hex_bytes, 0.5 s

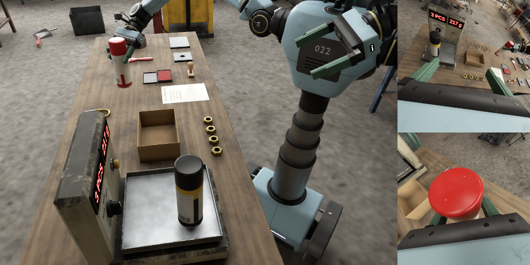R -325 500 1063, -40 59 -70, -87 -1 49, 66. L 243 272 586, -86 51 4, -5 -16 99, 110. Camera 705, 0 64 77, 100 0 0

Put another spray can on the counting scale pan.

99E6C676278F8048607B1800800800800800800000
